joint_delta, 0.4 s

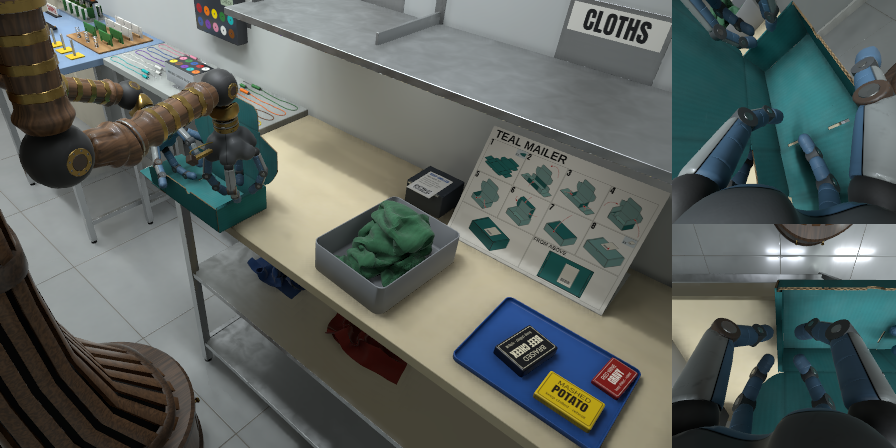R joints -31 -9 15 100 1 -86 -30, 485 -158 959, 9 -1 -100, 70 71 6, 50, tips 0 -34 179, 35 0 179, 0 35 179, -35 0 179. L joints -4 -3 11 69 63 -76 -19, 503 60 922, 16 -84 -52, -98 -19 1, 175, tips 0 125 174, 15 0 179, 2 -70 179, -46 1 178. Torso joints 744. Base. Camera -185 -1101 1733, 59 53 -61, 69 -72 4

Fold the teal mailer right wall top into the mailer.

R496522491481501477513499t500501499i500500500m500500500r501500500 L502503501484511502480485t500499500i500500499m501507499r482497503 B500500500
